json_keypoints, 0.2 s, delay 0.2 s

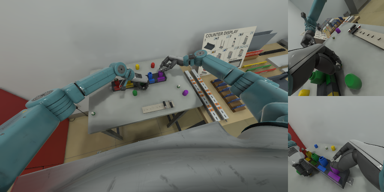R 555 -248 91, -21 82 -54, 97 26 1, 2, tips 15 35 124, 16 59 125, 7 45 63. L 484 -102 26, 0 -10 -99, 0 99 -10, 3, tips 15 -38 124, 24 -54 125, 6 -56 125. Base. Camera 131 -16 551, 48 -12 -87, -25 -97 0
{"right": {"points": [580.9, -345.6, 155.1, 544.6, -250.6, 90.5, 565.8, -244.9, 90.6], "thumb": [15.1, 35.1, 123.9], "index": [15.8, 59.2, 125.2], "middle": [6.7, 44.9, 63.0]}, "left": {"points": [483.8, -89.0, 145.3, 484.2, -90.3, 24.7, 484.2, -112.7, 27.1], "thumb": [15.1, -37.9, 123.6], "index": [24.2, -54.4, 124.8], "middle": [5.5, -56.5, 124.6]}, "base": [0.0, 0.0, 0.000]}

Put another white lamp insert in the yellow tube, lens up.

{"right": {"points": [580.2, -345.8, 156.2, 543.1, -250.9, 91.5, 567.8, -244.6, 91.7], "thumb": [14.9, 32.4, 124.3], "index": [15.7, 62.3, 125.6], "middle": [6.7, 45.0, 63.0]}, "left": {"points": [486.2, -81.8, 186.3, 488.8, -84.8, 65.9, 489.8, -104.6, 68.1], "thumb": [16.3, -47.9, 120.6], "index": [22.7, -48.9, 122.6], "middle": [5.9, -50.8, 122.2]}}
